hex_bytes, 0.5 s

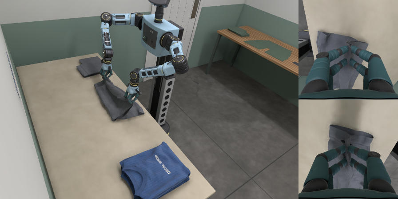R -254 1034 1486, -10 99 -10, 76 14 64, 0, tips 19 -10 128, 19 6 127, -19 8 128, -19 -8 128. L -21 985 1150, -10 99 -10, -76 -14 -63, 0, tips 18 10 128, 19 -6 127, -19 -8 128, -19 8 128. Base. Camera 1148, 7 64 77, 99 -12 0

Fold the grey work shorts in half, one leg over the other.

8037F9806800800800FFF8008008008008008008008008008008008007FD808805800800800FFF8008008008008008008008008008008008007FB7FF800
